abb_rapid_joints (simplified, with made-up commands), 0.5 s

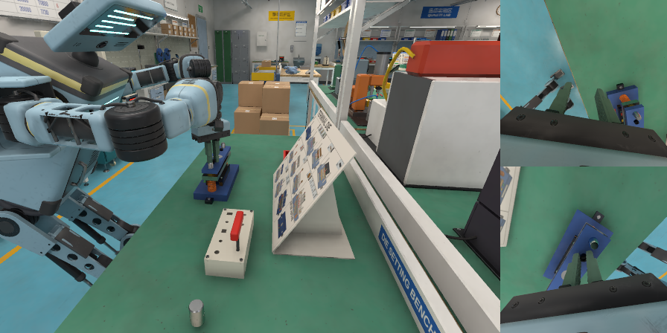R joints 121 35 -86 105 -88 94 131, 495 -136 121, 1 1 -100, -87 -49 -1, 12. L joints 130 44 -89 113 -80 94 115, 463 182 166, 0 -1 -100, 71 -71 1, 45. Torso joints 366. Base. Camera 506 -919 449, 13 90 -42, 99 -14 0
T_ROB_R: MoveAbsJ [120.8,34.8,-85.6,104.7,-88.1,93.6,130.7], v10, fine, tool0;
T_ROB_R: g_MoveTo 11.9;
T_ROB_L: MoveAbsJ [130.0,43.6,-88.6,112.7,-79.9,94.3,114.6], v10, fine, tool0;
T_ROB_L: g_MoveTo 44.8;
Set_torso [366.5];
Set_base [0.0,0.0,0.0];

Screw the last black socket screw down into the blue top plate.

T_ROB_R: MoveAbsJ [121.1,34.7,-86.0,104.5,-88.0,93.6,134.1], v10, fine, tool0;
T_ROB_R: g_MoveTo 26.9;
T_ROB_L: MoveAbsJ [130.0,43.6,-88.6,112.7,-79.8,94.3,114.6], v10, fine, tool0;
